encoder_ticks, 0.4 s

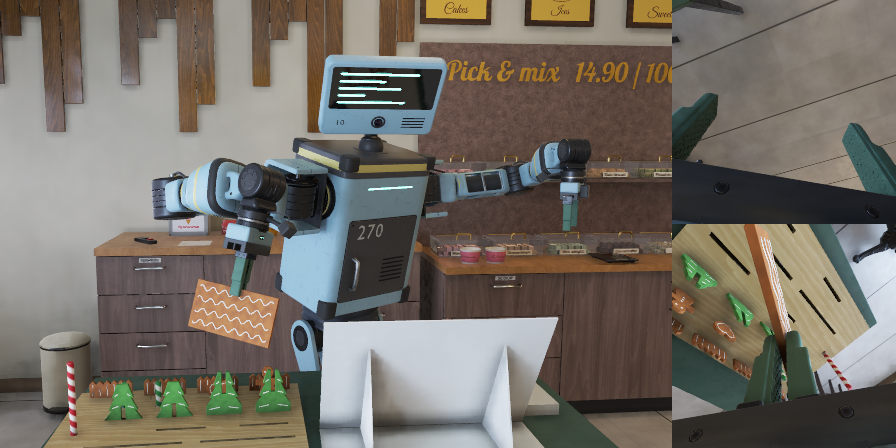R joints 91 98 -69 109 -101 102 -20, 310 -609 1097, -1 -27 -96, 49 -84 23, 7. L joints 110 72 -78 102 97 -108 52, 415 431 1151, 0 -1 -100, -35 94 0, 110. Torso joints 495. Base. Camera 1323 -1241 1367, -75 65 -12, 66 76 0
3085,3159,1261,3288,898,3207,1818,7,3302,2867,1161,3211,3151,818,2643,110,495,0,0,2048

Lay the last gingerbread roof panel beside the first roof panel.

3091,3054,1310,3366,887,3342,2077,8,3303,2867,1162,3213,3152,818,2644,110,495,0,0,2048
